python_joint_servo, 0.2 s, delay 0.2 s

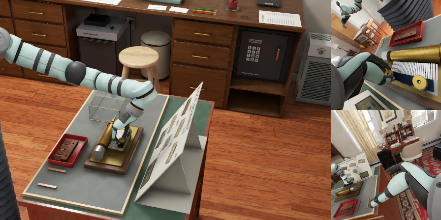R joints 18 71 -14 132 -109 38 -115, 411 -136 1079, -5 91 -41, 99 0 -10, 81, tips 13 -10 103, 18 89 104, 3 90 105. L joints 52 45 -14 45 132 -137 -55, 518 398 900, 1 -1 -100, 28 96 0, 15, tips 15 -24 105, 18 -52 106, 4 -52 104. Torso joints 275. Base. Camera 1328 -486 1894, -46 67 -58, 81 59 4
right.servo_j([0.310, 1.247, -0.245, 2.299, -1.910, 0.665, -2.006])
right.gripper.move(0.081)
right.move_thumb(0.013, -0.010, 0.103)
right.move_index(0.018, 0.089, 0.104)
right.move_middle(0.003, 0.090, 0.105)
left.servo_j([0.914, 0.788, -0.237, 0.789, 2.311, -2.398, -0.965])
left.gripper.move(0.015)
left.move_thumb(0.015, -0.024, 0.105)
left.move_index(0.018, -0.052, 0.106)
left.move_middle(0.004, -0.052, 0.104)
torso.move(0.275)
base.move(0.000, 0.000, 0.000)

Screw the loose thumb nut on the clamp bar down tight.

right.servo_j([0.309, 1.247, -0.244, 2.300, -1.911, 0.664, -2.005])
left.servo_j([0.770, 0.837, -0.167, 1.013, 2.188, -2.120, -0.785])
left.gripper.move(0.017)
left.move_thumb(0.014, -0.023, 0.105)
left.move_index(0.018, -0.053, 0.106)
left.move_middle(0.004, -0.053, 0.105)
